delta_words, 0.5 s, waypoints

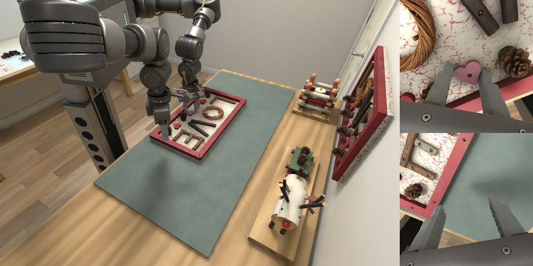R -119 485 544, 0 100 0, 18 0 -98, 60. L -40 592 796, 0 100 0, -96 0 -29, 36. Base. Camera 630, 0 68 74, 100 0 0

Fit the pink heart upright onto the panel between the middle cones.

R away 1 tipaway 0 L up 12 tipaway 0 open 2 B500500500
